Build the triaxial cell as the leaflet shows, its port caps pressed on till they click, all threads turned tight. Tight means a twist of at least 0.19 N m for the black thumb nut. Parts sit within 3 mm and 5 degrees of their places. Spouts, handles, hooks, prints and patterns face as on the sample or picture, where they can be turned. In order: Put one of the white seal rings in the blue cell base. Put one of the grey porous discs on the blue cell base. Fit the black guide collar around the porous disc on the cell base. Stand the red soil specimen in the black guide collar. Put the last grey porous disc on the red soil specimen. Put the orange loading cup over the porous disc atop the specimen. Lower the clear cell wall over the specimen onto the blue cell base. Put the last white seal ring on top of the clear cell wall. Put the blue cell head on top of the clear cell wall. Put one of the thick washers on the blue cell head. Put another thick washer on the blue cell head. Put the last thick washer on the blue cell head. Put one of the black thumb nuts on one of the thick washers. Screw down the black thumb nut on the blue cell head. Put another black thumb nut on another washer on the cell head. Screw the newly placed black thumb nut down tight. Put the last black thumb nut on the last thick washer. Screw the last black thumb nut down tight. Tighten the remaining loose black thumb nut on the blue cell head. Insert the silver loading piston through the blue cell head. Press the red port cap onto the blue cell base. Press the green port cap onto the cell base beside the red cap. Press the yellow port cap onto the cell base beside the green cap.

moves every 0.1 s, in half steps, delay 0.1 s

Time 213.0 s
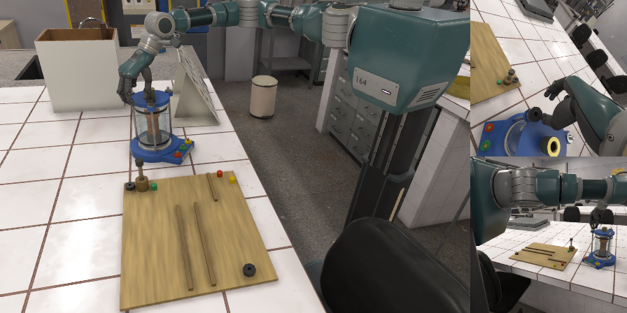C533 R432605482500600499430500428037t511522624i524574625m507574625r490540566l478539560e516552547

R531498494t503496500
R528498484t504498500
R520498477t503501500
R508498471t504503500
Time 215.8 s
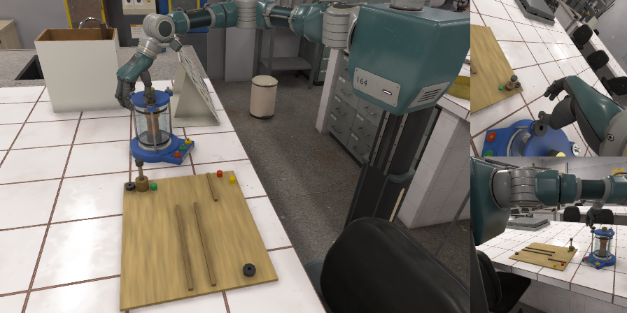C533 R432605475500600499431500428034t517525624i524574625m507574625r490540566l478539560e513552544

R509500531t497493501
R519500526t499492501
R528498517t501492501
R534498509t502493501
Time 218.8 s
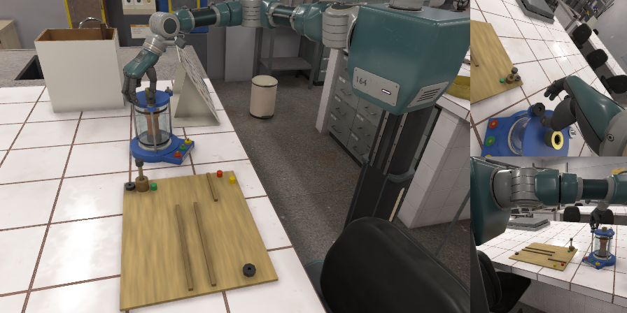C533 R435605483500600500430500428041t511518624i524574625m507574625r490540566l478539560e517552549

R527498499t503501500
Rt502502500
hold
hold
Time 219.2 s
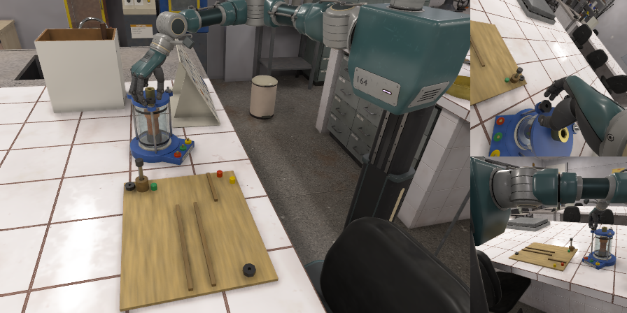C533 R439605483500600500431500428041t515518625i524574625m507574625r490540566l478539560e521551552

Rt500501500
hold
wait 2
R502472496
R500450487502498499500i500501500
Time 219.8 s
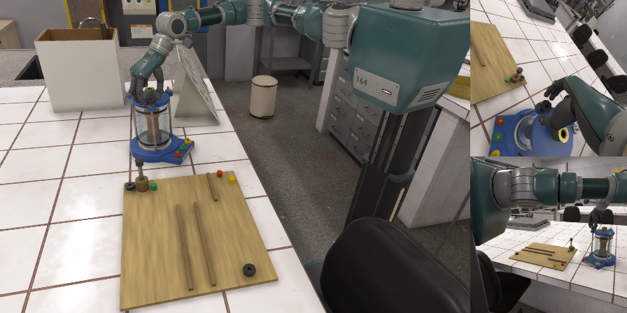C533 R439605483500600500431500428040t515519625i524574625m507574625r490540566l478539560e521551552

R496456468502492499500
R489480446503488498500
R483512425504484495500e445504447
R480536410504482495500
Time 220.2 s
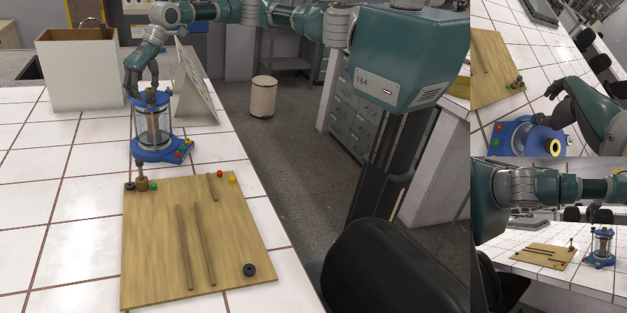C533 R437598475502600501435502424041t515519625i524575625m507574625r490540566l478539560e516551547

R479546406504480495500
R482552406504480495500
R482558410504480495500
R483564418504482495500
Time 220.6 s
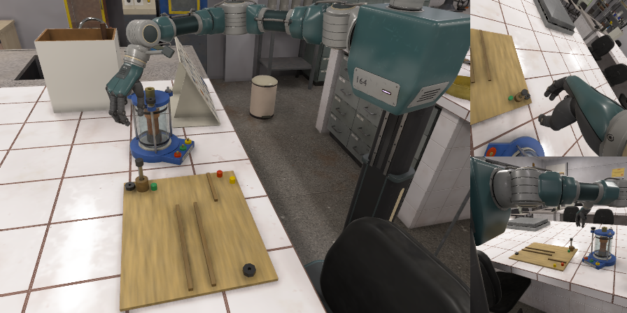C533 R432609454507600505448507415041t515519625i524575625m507574625r490540566l478539560e503554531

R486572435503486498500
R491578452502490499500
R497584472500494500500
R501582484e495534466
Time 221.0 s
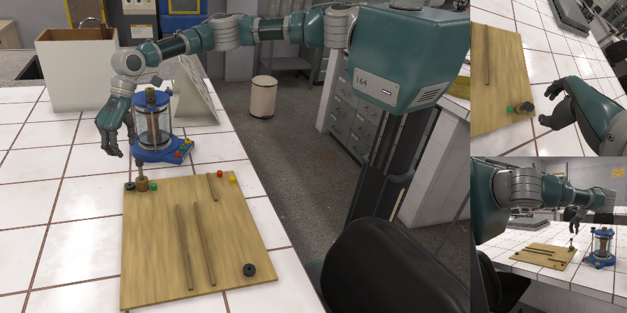C533 R429626441509599507457511410041t515519625i524575625m507574625r490540566l478539560e495562514

R504564495
R503542498
R504522499
hold
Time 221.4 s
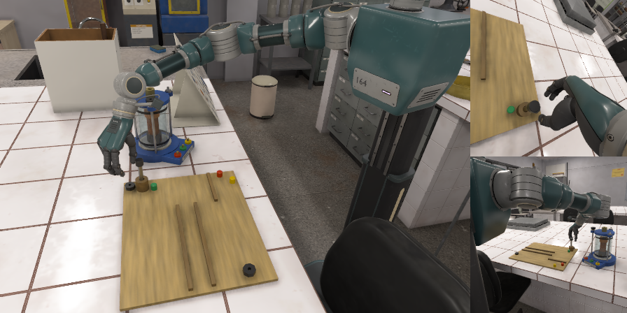C533 R429639440509599507457510410041t515519625i524575625m507574625r490540566l478539560e495568510

R503498500
hold
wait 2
R504516499
R504536499
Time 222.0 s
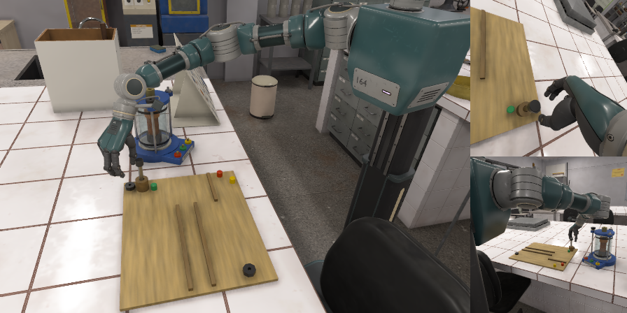C533 R429639440509599507457510410041t515519625i524575625m507574625r490540566l478539560e495568510

R504544499500502500500
R503542498
R503536498
R504530499
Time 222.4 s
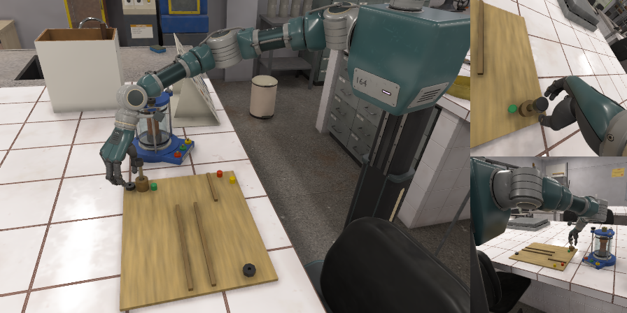C533 R429648440509599507456510411041t515519625i524575625m507574625r490540566l478539560e496573507

R504524499501500502500
R504520499
R503512500
hold
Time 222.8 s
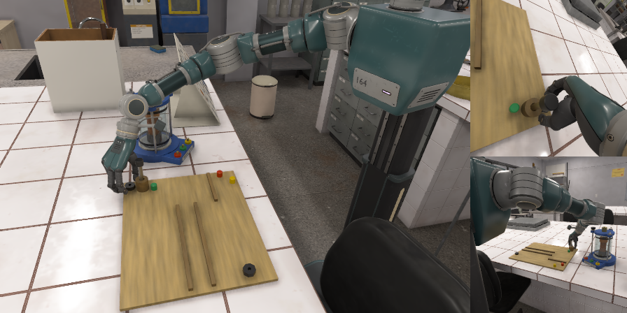C533 R429654440509599508456511411041t515519625i524575625m507574625r490540566l478539560e496576505

hold
Rt500504500i500497500m500497500
Rt500506500i500495500m500495500
Ri500495500m500495500
Rt500505500i500494500m500495500
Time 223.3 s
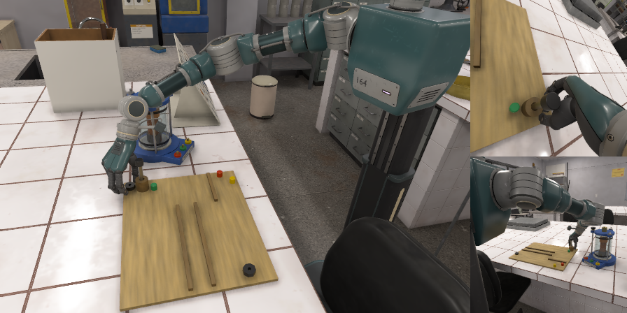C533 R429655440509599508456511411035t515522625i524573626m507572625r490540566l478539560e496576504

Rt500505500i500494500m500495500
Rt500505500i500494500m500495500
Rt500505500i500494500m500495500
Rt500502499i500498499m500499499
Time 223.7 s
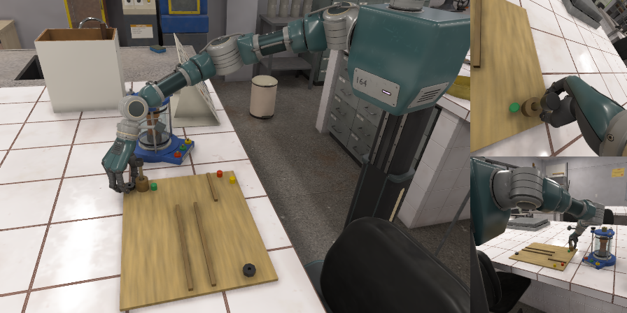C533 R429655440508599508456511411024t515527625i524566626m507566626r490540566l478539560e496576504

Rt501508498i499497499m500498499r500500499l501500499
Rt501514496i499495498m499496498r500500497l501500497
Rt502517495i498492498m499494498
Rt501515496r500500497l501500497
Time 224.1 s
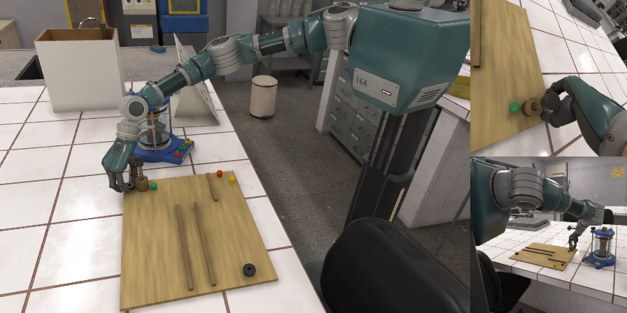C533 R429655440508599508456511411022t515528624i524566626m506565625r490540564l479539558e496576504

Ri499491497m500493497r500500497l501501497
Rr500500497
Rr500500497l500500498
R504494499m500494498r500500497l500500498
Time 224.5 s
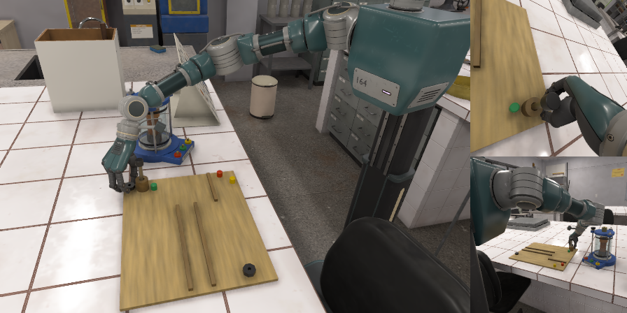C533 R429655440508599508456511411021t515529624i524565625m506564625r491540561l479540555e496576504

R499474498
R495450496
R496426498r499501498l500501498e490462510
R500408500e492452519
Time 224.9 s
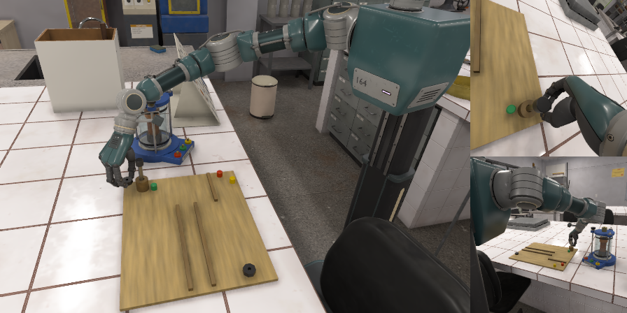C533 R428648440508599508456511411021t515529624i524565625m506565625r491540558l479540553e496574505

R500396507500502500500e498452527
R500396520500506500500r500502499l500501499e497456530
R497406545500510500500
R495422569500514500500
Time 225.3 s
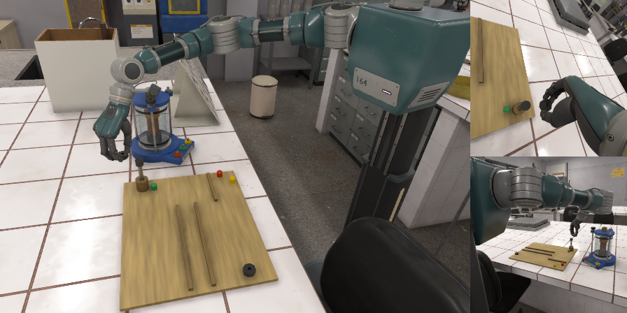C533 R427626443508599507454510412021t515529624i524565625m506565625r490541556l478541551e495563512

R491438587500516500500
R490448596500518500500
R489452598500520500500
R489454598500520500500
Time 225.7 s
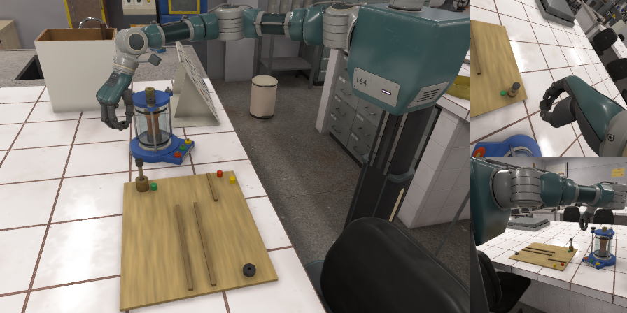C533 R424613463509599506443510419021t515529624i524565625m506565625r490542556l478541551e500557525

R491454597500520500500e520478540
R491454597502520499500e522478536
R489454598500520500500e523480533
R488456597500520500500e521484527
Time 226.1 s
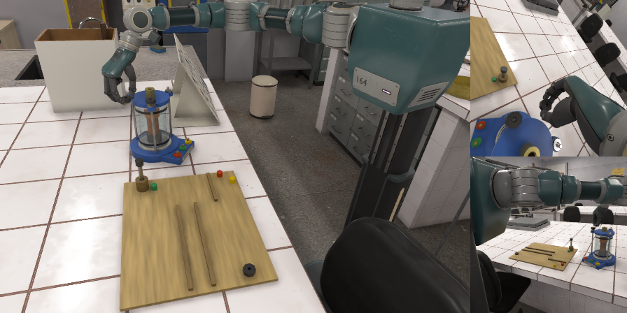C533 R421603484510599505431510428021t515529624i524565625m506565625r490542556l478541551e505552535

R490460590500518500500e516488521
R494470575500516500500e511494514
R498496547503510500500e505500506
R500518523503504500500e503508500
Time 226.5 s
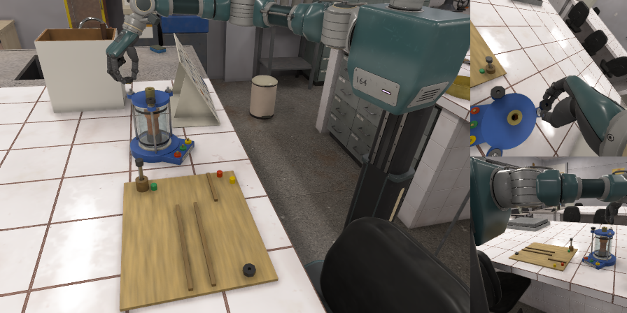C533 R419596503510599503422510438021t515529624i524565625m506565625r490542556l478541551e510550541

R502518506
hold
hold
hold
hold
